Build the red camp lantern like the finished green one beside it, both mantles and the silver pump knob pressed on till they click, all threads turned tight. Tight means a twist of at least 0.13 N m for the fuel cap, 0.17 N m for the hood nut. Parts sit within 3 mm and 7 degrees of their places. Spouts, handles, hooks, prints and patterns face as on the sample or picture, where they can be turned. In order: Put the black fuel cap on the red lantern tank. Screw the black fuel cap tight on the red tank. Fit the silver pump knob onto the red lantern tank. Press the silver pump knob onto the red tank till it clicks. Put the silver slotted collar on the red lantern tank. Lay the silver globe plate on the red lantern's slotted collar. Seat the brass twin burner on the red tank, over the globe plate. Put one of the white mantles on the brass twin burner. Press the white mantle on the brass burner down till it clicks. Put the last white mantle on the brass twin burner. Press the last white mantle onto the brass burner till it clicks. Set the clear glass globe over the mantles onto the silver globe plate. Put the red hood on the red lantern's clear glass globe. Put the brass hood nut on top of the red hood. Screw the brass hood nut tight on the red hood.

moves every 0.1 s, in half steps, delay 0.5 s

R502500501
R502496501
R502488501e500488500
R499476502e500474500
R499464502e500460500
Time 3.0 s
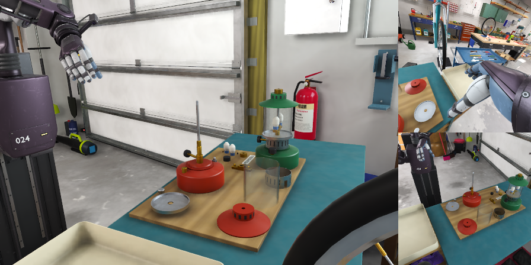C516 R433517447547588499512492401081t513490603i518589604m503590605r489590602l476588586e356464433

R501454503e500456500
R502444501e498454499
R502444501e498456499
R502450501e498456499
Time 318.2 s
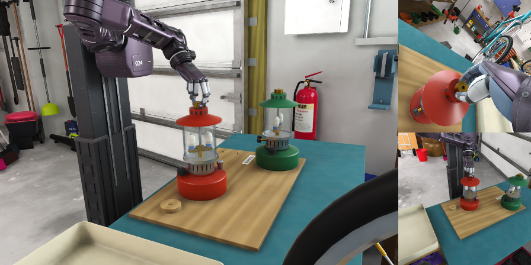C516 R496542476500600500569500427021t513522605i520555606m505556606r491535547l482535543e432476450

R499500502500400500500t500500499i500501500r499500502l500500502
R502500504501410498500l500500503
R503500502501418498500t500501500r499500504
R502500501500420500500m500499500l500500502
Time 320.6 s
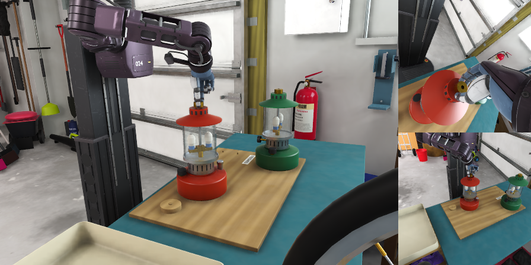C516 R496542476499600499536501593022t512521605i520555606m505556606r492533556l482533550e429484448

R499498504500582500500m500490496r500500498e478514497
R499498504501584498500r500500498l500500498
R501498503500590500500
R501498503498600499500r500500498l500501498
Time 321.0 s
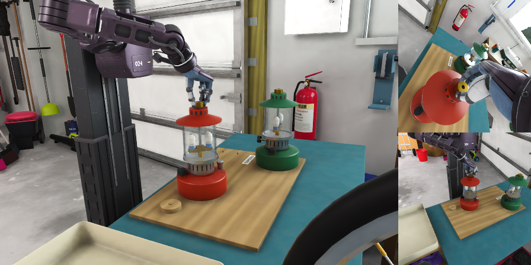C516 R496542476499600500585501553020t513523604i520555606m505556606r492533553l483533548e416479447

R501498503498608499500
R501498503498608499500e584484510
R501498503497594501500r500501498l500501499e591464519
R501496503497556501500
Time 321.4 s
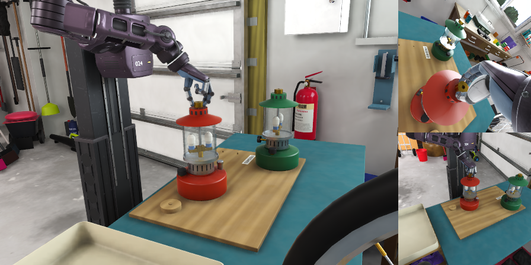C516 R495542476499600501599501489020t513523604i520555606m505556605r492533551l482533545e415481447

hold
R499496502499504502500
hold
Rt502516496m500491497r500501500l500500499
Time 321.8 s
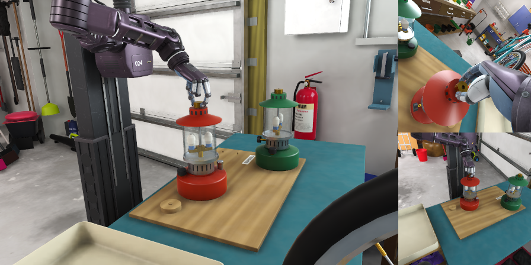C516 R496542476500600501574501433020t512523604i520555606m505556605r492534549l482534544e429478449

Rt501507499i500496499m500496499e501490503
R499498502500496500500t500499500i500501500m500501500r500499500l500500501
R498498503500464500500t500498500i500503500m500503500r500499500l500500501e464496493
R498498503502420501500t500497500i500504500m500504500
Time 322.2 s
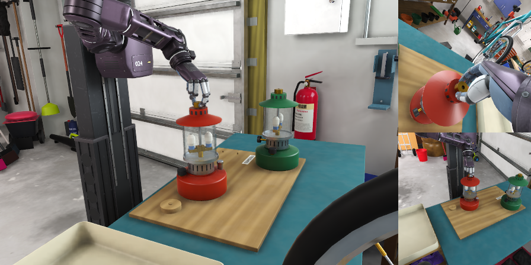C516 R496542476500600500568500427020t513523604i520555606m505555605r492534548l482535543e432477449

R498498503500394500500i500503500e402532481
R497500501500388500500
R497502501500396500500i500502500r500500502l501499502
R502500501501406498500
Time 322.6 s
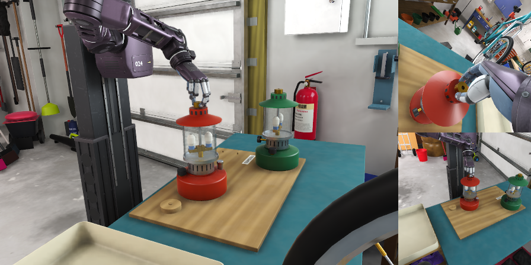C516 R496542476500600500574501433023t512520605i520556606m505557606r492534548l482535544e430476449

R503500502501416498500l500500501
R502498501500418500500r500500502l500499503
R502500501500414500500t500501500l500499503
R501500503501410498500i500499500l500499503e534518499
